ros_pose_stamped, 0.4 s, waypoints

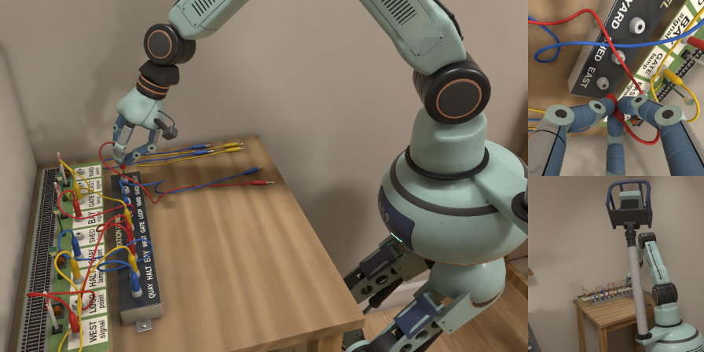R 583 -162 90, 47 -2 -88, 88 1 47, 6, tips 0 -11 145, 10 5 146, -10 5 146. Base. Camera 557 744 612, -24 -80 -55, -96 29 0
pose: {position: {x: 0.5829, y: -0.1622, z: 0.0900}, orientation: {x: 0.684, y: 0.688, z: 0.165, w: 0.177}}
gripper: {position: 0.0062}
thumb: {thumb_x: 0.0000, thumb_y: -0.0106, thumb_z: 0.1454}
index: {index_x: 0.0104, index_y: 0.0048, index_z: 0.1463}
middle: {middle_x: -0.0101, middle_y: 0.0050, middle_z: 0.1465}
base: {forward: 0.0000, left: 0.0000, turn_left: 0.000}

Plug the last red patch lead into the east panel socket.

pose: {position: {x: 0.5841, y: -0.1610, z: 0.0826}, orientation: {x: 0.685, y: 0.688, z: 0.164, w: 0.174}}
gripper: {position: 0.0000}
thumb: {thumb_x: 0.0000, thumb_y: -0.0066, thumb_z: 0.1434}
index: {index_x: -0.0061, index_y: 0.0003, index_z: 0.1373}
middle: {middle_x: 0.0061, middle_y: 0.0000, middle_z: 0.1375}
base: {forward: -0.0001, left: 0.0000, turn_left: 0.000}
